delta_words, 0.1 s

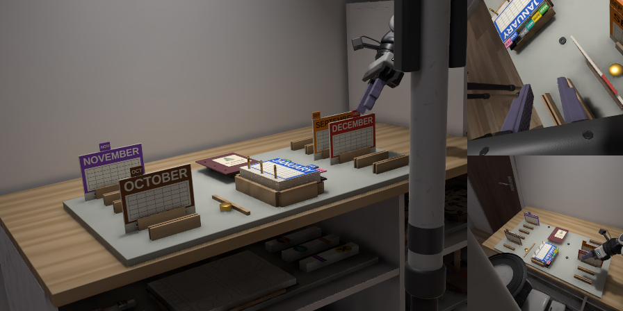R 285 259 1331, -54 74 -40, -19 35 92, 33. Base. Camera 418, -2 26 97, 100 8 0

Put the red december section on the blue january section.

R right 11 up 4 away 25 tipaway 8 ccw 7 tipright 2 B500500500
